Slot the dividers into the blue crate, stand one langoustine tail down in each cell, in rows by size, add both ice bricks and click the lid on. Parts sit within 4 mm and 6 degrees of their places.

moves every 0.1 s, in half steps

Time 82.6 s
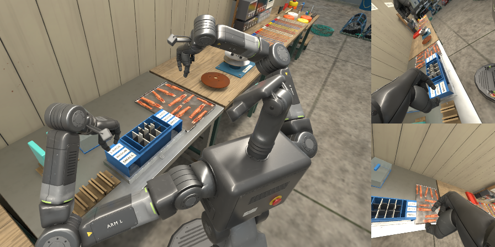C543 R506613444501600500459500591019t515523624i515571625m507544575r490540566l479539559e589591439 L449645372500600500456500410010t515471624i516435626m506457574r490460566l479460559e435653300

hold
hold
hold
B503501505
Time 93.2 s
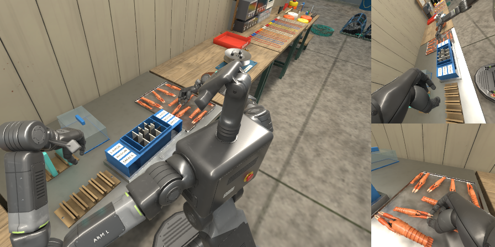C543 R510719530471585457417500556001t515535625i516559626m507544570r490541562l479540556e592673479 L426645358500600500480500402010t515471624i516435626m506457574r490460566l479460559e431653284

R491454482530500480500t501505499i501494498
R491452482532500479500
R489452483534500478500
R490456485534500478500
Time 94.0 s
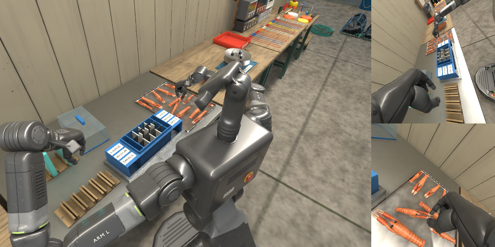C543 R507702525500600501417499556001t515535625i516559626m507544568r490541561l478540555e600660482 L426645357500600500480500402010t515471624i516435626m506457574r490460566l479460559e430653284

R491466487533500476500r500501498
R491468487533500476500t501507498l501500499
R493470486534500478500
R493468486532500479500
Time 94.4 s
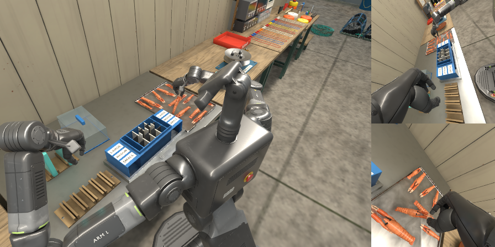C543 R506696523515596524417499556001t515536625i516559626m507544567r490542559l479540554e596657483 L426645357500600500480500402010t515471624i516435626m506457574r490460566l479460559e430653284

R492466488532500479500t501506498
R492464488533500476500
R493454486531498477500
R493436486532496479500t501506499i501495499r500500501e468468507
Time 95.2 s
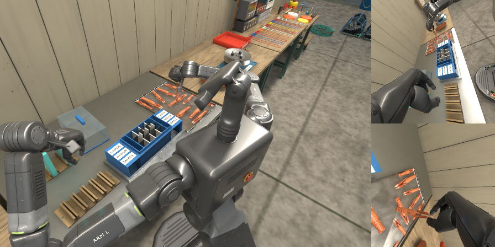C543 R503669517525577559408499540001t516536625i516559626m507544568r490542560l479540555e590647486 L426645357500600500480500402010t515471624i516435626m506457574r490460566l479460559e431653284

R484458429504460498500
R480474421504460500500
R478484417504462500500e509490500
R477488415504462500500
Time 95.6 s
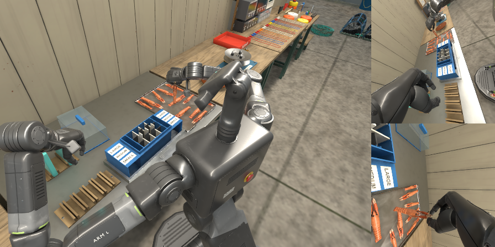C543 R498664501508575566401499513001t515535624i516559626m507544568r490542560l479540555e592644485 L426645357500600500480500402010t515471624i516435626m506457574r490460566l479460559e431653284

R478486417506462499500
R478486417506460499500
R478486417504460500500
R479486419504462500500
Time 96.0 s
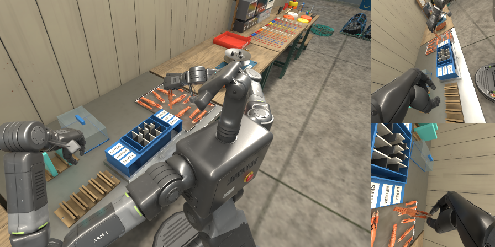C543 R492662483489572569401499485001t515535624i516559626m507544568r490542560l479540555e591643486 L426645357500600500480500402010t515471624i516435626m506457574r490460566l479460559e430653284

R477486420504462500500
R477486420504460503500
R479486419504460503500
R479486419504460503500e478490500
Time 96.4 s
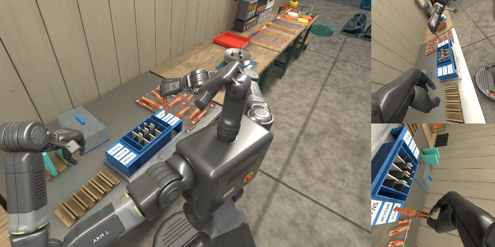C543 R487659466469569566409499458001t515535624i516559626m507544568r490542560l479540555e587643486 L426645357500600500480500402010t515471624i516435626m506457574r490460566l479460559e430653284

R478486421504462503500e473488500
R478486421504462503500
R477486420505460504500
R478486421505460504500
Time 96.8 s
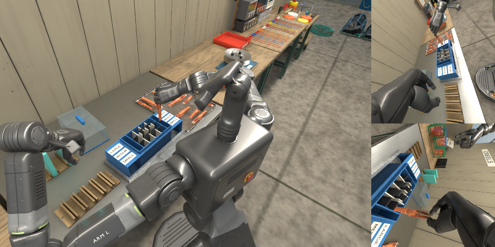C543 R481656449451566557424499435001t515535624i516559626m507544568r490542560l479540555e581641486 L426645357500600500480500402010t515471624i516435626m506457574r490460566l479460559e431653284

R477486420505462504500
R475488416505464504500
R476496422503472505500
R482508438502484504500
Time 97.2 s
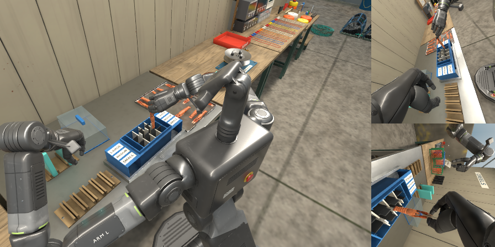C543 R475654432437562546440500420001t515535624i516559626m507544568r490542560l479540555e571641486 L426645357500600500480500402010t515471624i516435626m506457574r490460566l479460559e431653284

R490512463501494502500
R496508484
hold
R504498503
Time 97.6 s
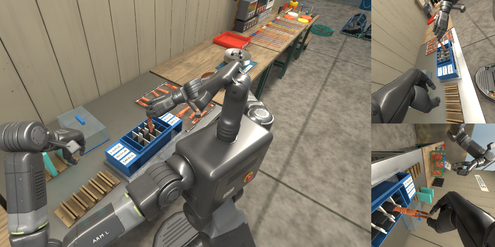C543 R474656429436562546441500419001t515535624i516559626m507544568r490542560l479540555e567642485 L426645357500600500480500402010t515471624i516435626m506457574r490460566l479460559e430652284

hold
R501500502498500501500
R501514502494500505500
R502532504490500507500
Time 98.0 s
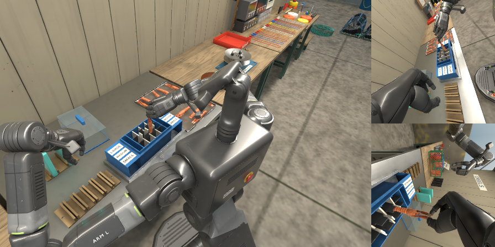C543 R474658429435562544441496419001t515535624i516559626m507544568r490542560l479540555e567643485 L426645357500600500480500402010t515471624i516435626m506457574r490460566l479460559e431652284

R502558504492500506500
R502578504
R501590502
R503592501
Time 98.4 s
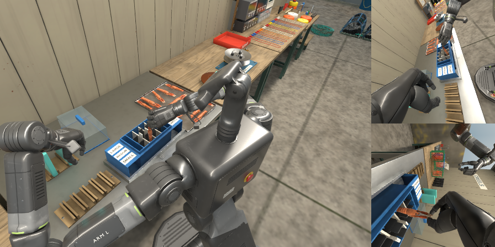C543 R474674429434562543441493419001t515535624i516559626m507544568r490542560l479540555e571656484 L426645357500600500480500402010t515471624i516435626m506457574r490460566l479460559e431652284

R503590501
R503584501
R503570501
R501552502e512528492
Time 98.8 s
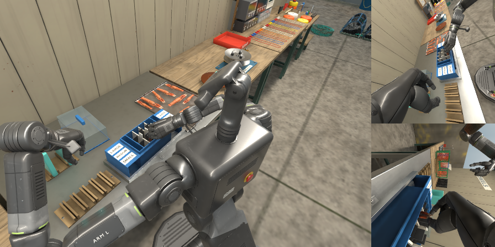C543 R474690429434562543441493419001t515535624i516559626m507544568r490542560l479540555e576669481 L426645357500600500480500402010t515471624i516435626m506457574r490460566l479460559e431653284

R501526502
R501508502
hold
hold
hold
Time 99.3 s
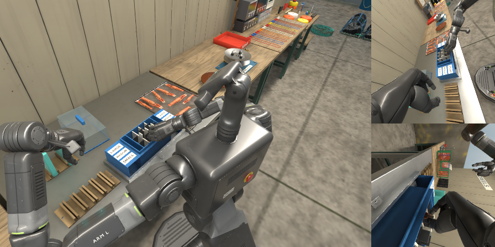C543 R474692429434562543441493419001t515535624i516559626m507544568r490542560l479540555e576671481 L426645357500600500480500402010t515471624i516435626m506457574r490460566l479460559e430653284

hold
R499498503
hold
R501498502
hold
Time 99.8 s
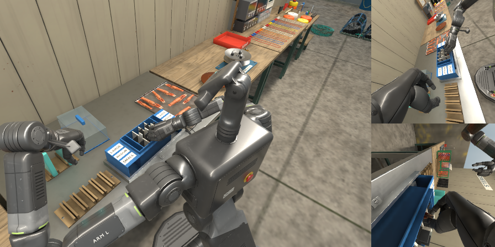C543 R474692429434562543441493419001t515535624i516559626m507544568r490542560l479540555e576670481 L426645357500600500480500402010t515471624i516435626m506457574r490460566l479460559e430653284

hold
R503500501
R503502501
R503504501
R503504501
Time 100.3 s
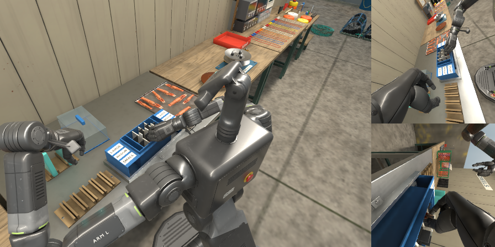C543 R474693429434562543441493419001t515535624i516559626m507544568r490542560l479540555e577671480 L426645357500600500480500402010t515471624i516435626m506457574r490460566l479460559e430653284

R501504502
hold
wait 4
R503500501
hold
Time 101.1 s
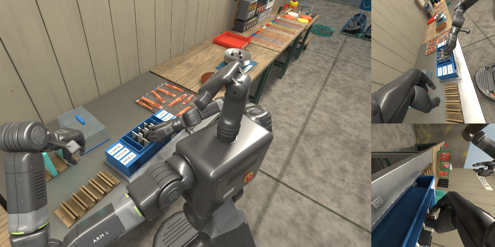C543 R474693429434562543441493419001t515535624i516559626m507544568r490542560l479540555e577671480 L426645357500600500480500402010t515471624i516435626m506457574r490460566l479460559e430653284

hold
R501500502
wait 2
Rt501498500i500499500l501500500
Ri500499500
Rt502499500i500499500
Rt502499500
Rt501499500
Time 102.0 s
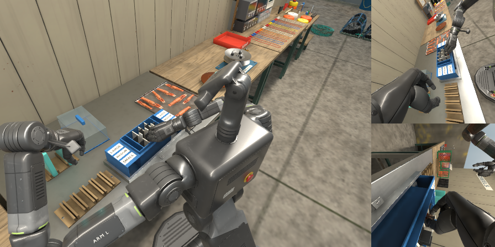C543 R474693429434562543441493419004t516532625i516559626m507544568r490542560l479540555e577671480 L426645357500600500480500402010t515471624i516435626m506457574r490460566l479460559e430653284

hold
Rt500499500
hold
Rt500498500
Rt499498500i500501500
Rt499497500i500501500
Rt498497500
Rt499497500
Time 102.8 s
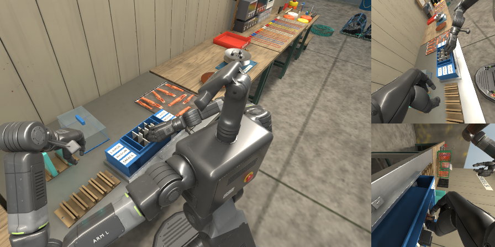C543 R474693429434562543441493419009t514527625i516560626m507544568r490542560l479540555e577671480 L426645357500600500480500402010t515471624i516435626m506457574r490460566l479460559e430653284

Rt499497500
R500500500t499497500
R499500498
R499498498
R499498498
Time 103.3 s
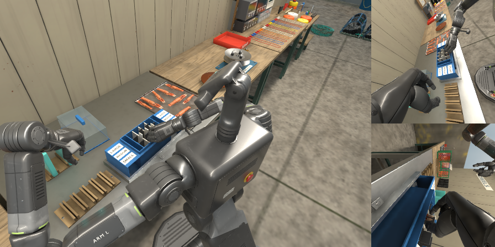C543 R474693428434562543441493419012t514525625i516560626m507544568r490542560l479540555e576672480 L426645357500600500480500402010t515471624i516435626m506457574r490460566l479460559e430653284

R499498498
R499498498
hold
R500498500
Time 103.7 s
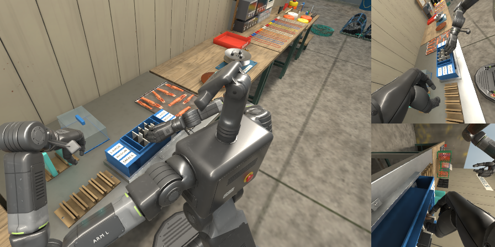C543 R473693428434562543441493419012t514525625i516560626m507544568r490542560l479540555e575672480 L426645357500600500480500402010t515471624i516435626m506457574r490460566l479460559e430653284

R500498500
R504486498501500497500
R508468498500500496500
R517448494499498489500
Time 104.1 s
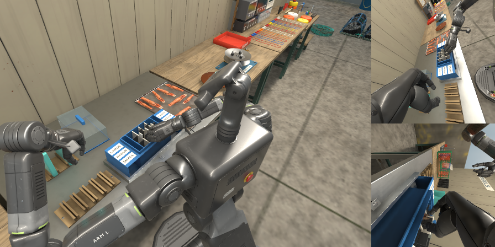C543 R474691427435563543441494419012t514525625i516560626m507544568r490542560l479540555e574670481 L426645357500600500480500402010t515471624i516435626m506457574r490460566l479460559e430653284

R526436489494498480500
R531440486493500477500
R527450486494500480500
R519468493495500487500
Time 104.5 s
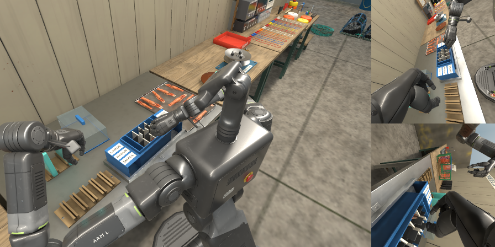C543 R479680424444572540442500419012t514525625i516560626m507544568r490542560l479540555e569656484 L426645357500600500480500402010t515471624i516435626m506457574r490460566l479460559e430652284

R510484497
hold
hold
hold
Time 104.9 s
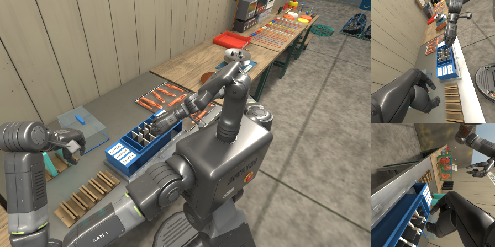C543 R481678424446574539441500419012t514525625i516560626m507544568r490542560l479540555e569654484 L426645357500600500480500402010t515471624i516435626m506457574r490460566l479460559e430652284

R499520503503500505500t501504499i499505499m499500503r499499503l500499502
R498542505506500508500
R496554506506500508500t501504500
R496550509506500508500m500500502r500500502l500500502
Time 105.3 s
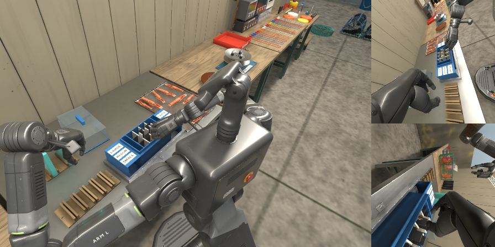C543 R480685424443571542441500419011t514528624i515564625m506544571r490541563l479539557e571660483 L426645357500600500480500402010t515471624i516435626m506457574r490460566l479460559e430652284

R491542509m500500502r500500502
R488534511502500504500m500500502l500500502
R486528512m500500502r500500502l500500502
R488524513
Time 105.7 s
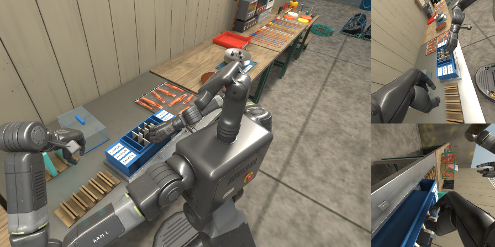C543 R477693426441568543441500419010t515529625i515565625m506544573r490541565l478539559e572666482 L426645357500600500480500402010t515471624i516435626m506457574r490460566l479460559e430653284

R493514508r500499501
Rm500500501
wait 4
R501496502
hold
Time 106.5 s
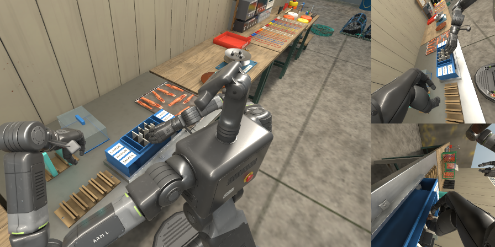C543 R476694427441568543441500419010t515529625i515565625m506544574r490540566l478539560e573667481 L426645357500600500480500402010t515471624i516435626m506457574r490460566l479460559e430653284

hold
hold
Rt500506500i500496500
hold
Ri500496500
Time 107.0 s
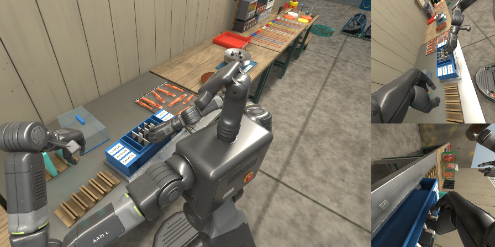C543 R476694427441568543441500419005t515533625i515562625m506544574r490540566l478539560e572667481 L426645357500600500480500402010t515471624i516435626m506457574r490460566l479460559e430653284

Rt500505500i500496500
Rt500505500i500497500
Rt501503499m500500499r500500499l501500499
Ri501497499m500500498r500500498l501500498
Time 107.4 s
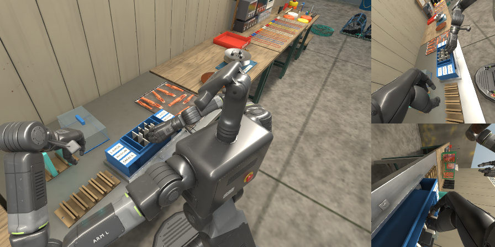C543 R476694427441568543441500419002t514536625i515561626m506544574r490540566l479539560e572667481 L426645357500600500480500402010t515471624i516435626m506457574r490460566l479460559e430652284

Rm500500497
Rr500501498l500501498
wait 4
R503500501
hold
hold
R501500502
hold
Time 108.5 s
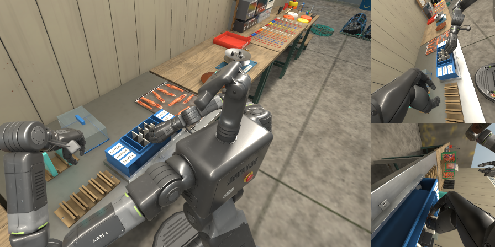C543 R476694427441568543441500419002t515535624i516560626m506544571r490541563l479540557e573667481 L426645357500600500480500402010t515471624i516435626m506457574r490460566l479460559e430652284

hold
Rt501505499i500496499m500500498r500500498l500500499
R501498502m500500497l500500498
R500488504499500498500t501507498i501494498m500500497r500500497
R500476504498500496500i501494498m500500497r500501498l501500498
R496468506496500497500r500501498
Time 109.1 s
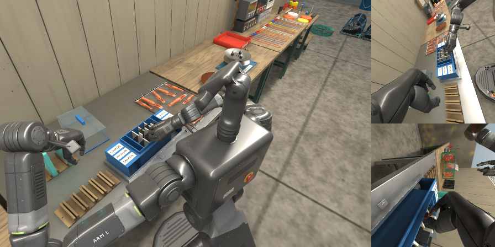C543 R476691427442570542441500419001t515536624i516560625m506544568r490541560l479540555e572665482 L426645357500600500480500402010t515471624i516435626m506457574r490460566l479460559e430653284

R496468505496500497500
R494468505495500496500
R494466505497500495500
R495456507497500495500
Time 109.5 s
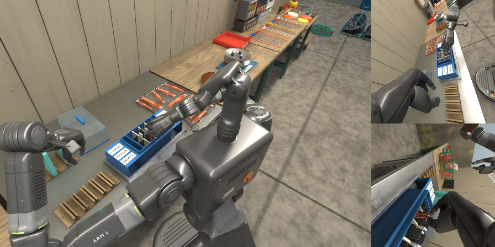C543 R475685428444572541441500419001t515536624i516560625m506544567r490542559l479540554e570660483 L426645357500600500480500402010t515471624i516435626m506457574r490460566l479460559e430652284

R496444506
R497430504497500499500e488442506
R497418504497500499500e484436504
R499412503499500498500
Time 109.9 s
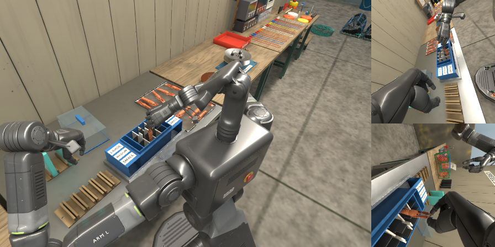C543 R474670429445574539441500419001t515536624i516560625m506544567r490542559l479540554e567649485 L426645357500600500480500402010t515471624i516435626m506457574r490460566l479460559e430652284

R499414503499500498500
R499426503
R499444503
R501470502
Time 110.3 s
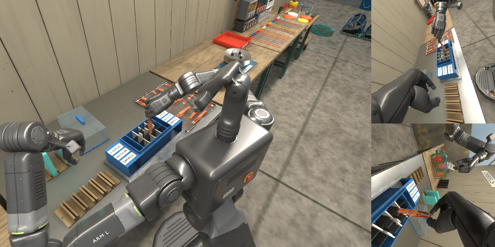C543 R473656429446574539441500419001t515536624i516560625m506544567r490542559l479540554e565639484 L426645357500600500480500402010t515471624i516435626m506457574r490460566l479460559e430652284

hold
hold
hold
R504522503496500500500
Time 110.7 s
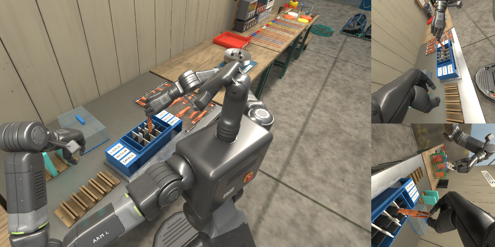C543 R473656429446574539441500419001t515536624i516560625m506544567r490542559l479540554e565638484 L426645357500600500480500402010t515471624i516435626m506457574r490460566l479460559e430652284

R505546504494500501500
R505570504
R502580504498500501500
R501586502
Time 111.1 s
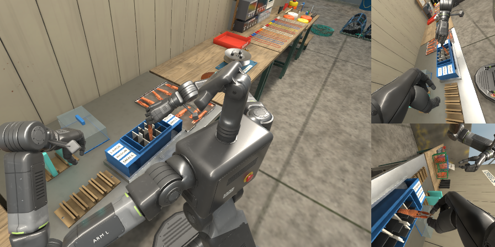C543 R474671429446575537441497419001t515536624i516560625m506544567r490542559l479540554e567647485 L426645357500600500480500402010t515471624i516435626m506457574r490460566l479460559e430652284

R501588502
R503584501
R503578501
R503566501
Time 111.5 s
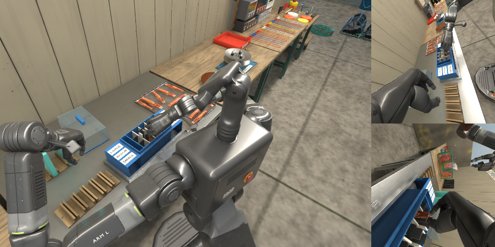C543 R474688429446575537441497419001t515536624i516560625m506544567r490542559l479540554e570660483 L426645357500600500480500402010t515471624i516435626m506457574r490460566l479460559e430653284

R501548502
R501526502
hold
hold
hold
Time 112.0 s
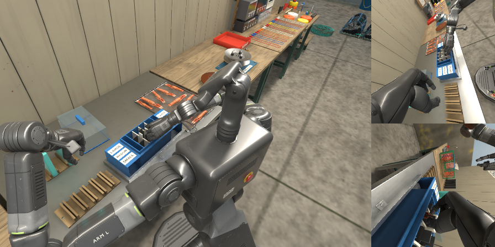C543 R474693429446575537441497419001t515536624i516560625m506544567r490542559l479540554e571664482 L426645357500600500480500402010t515471624i516435626m506457574r490460566l479460559e430653284

hold
R503500501
R503502501
R503504501
hold
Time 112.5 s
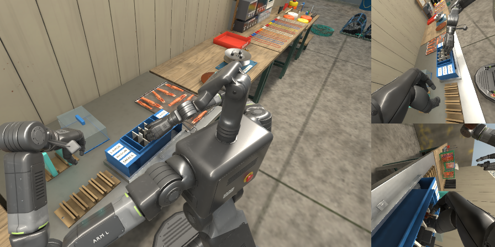C543 R474693429445575537441497419001t515536624i516560625m506544567r490542559l479540554e572664482 L426645357500600500480500402010t515471624i516435626m506457574r490460566l479460559e430653284

R501500502
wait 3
Rt501498500i500499500l501500500
Ri500499500
Rt502499499i500499500
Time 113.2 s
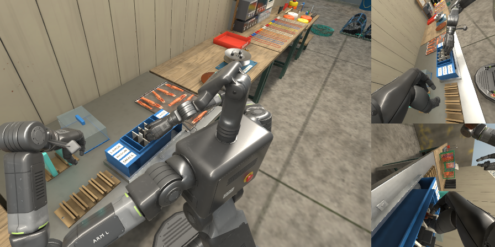C543 R474693429446575537441497419003t516534624i516560625m506544567r490542559l479540554e572665482 L426645357500600500480500402010t515471624i516435626m506457574r490460566l479460559e430653284

Rt501499500i500500499
Rt501498500
Rt500496500
Ri500500501
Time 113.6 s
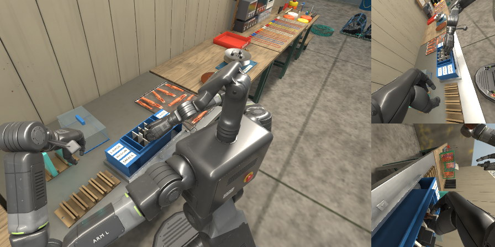C543 R474693429446575537441497419006t516531624i516560625m506544567r490542559l479540554e572664482 L426645357500600500480500402010t515471624i516435626m506457574r490460566l479460559e430653284

Rt499496500i500500501
Rt498495500
hold
hold
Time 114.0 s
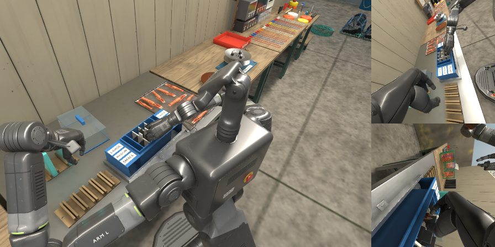C543 R474693429446575537441497419011t515526624i516560626m506544567r490542559l479540554e572665482 L426645357500600500480500402010t515471624i516435626m506457574r490460566l479460559e430653284

hold
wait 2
R500500500
R499500498
hold
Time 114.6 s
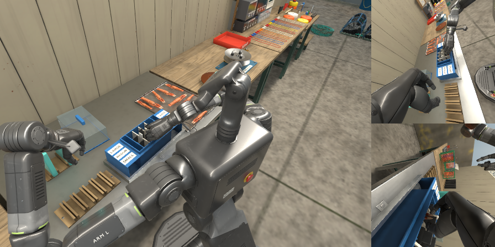C543 R473694429446575537441497419012t515525624i516560626m506544567r490542559l479540554e571665482 L426645357500600500480500402010t515471624i516435626m506457574r490460566l479460559e430653284

R499498498
R499498498
R499498498
R499498498
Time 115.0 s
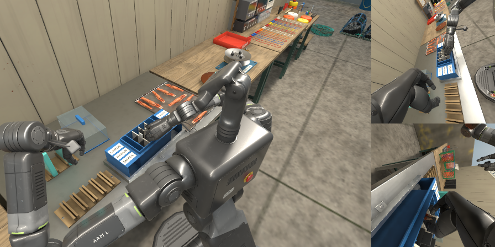C543 R473694428446575537441497419012t515525624i516560626m506544567r490542559l479540554e570665482 L426645357500600500480500402010t515471624i516435626m506457574r490460566l479460559e430653284

R499498498
R502494499
R506478499e496478505
R512458496
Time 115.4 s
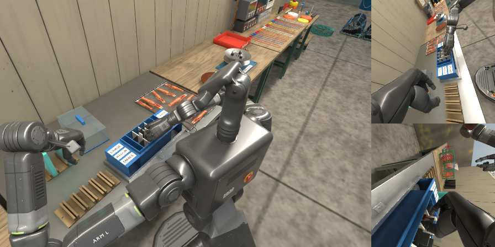C543 R473692428445575537441497419012t515525624i516560626m506544567r490542559l479540554e570664482 L426645357500600500480500402010t515471624i516435626m506457574r490460566l479460559e430652284

R522442491501500497500
R533438485
R535444485502500499500
R528460488502500499500
